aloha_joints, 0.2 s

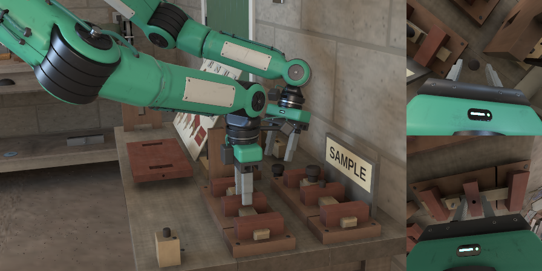R joints 50 2 -82 57 -128 73 34, 586 43 64, 0 1 -100, 40 -92 0, 35. L joints 43 23 -44 44 62 -83 -123, 646 295 68, -20 -26 -94, -78 63 0, 56. Torso joints 871. Base. Camera 698 -900 495, -19 93 -30, 98 19 -4
[0.752, 0.398, -0.771, 0.759, 1.081, -1.447, -2.139, 0.51, 0.866, 0.039, -1.431, 0.986, -2.231, 1.267, 0.591, 0.32, 0.871, 0.000, 0.000, 0.000]

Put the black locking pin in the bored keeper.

[0.752, 0.398, -0.771, 0.763, 1.080, -1.447, -2.136, 0.51, 0.877, 0.118, -1.431, 1.140, -2.226, 1.323, 0.629, 0.32, 0.871, 0.000, 0.000, 0.000]
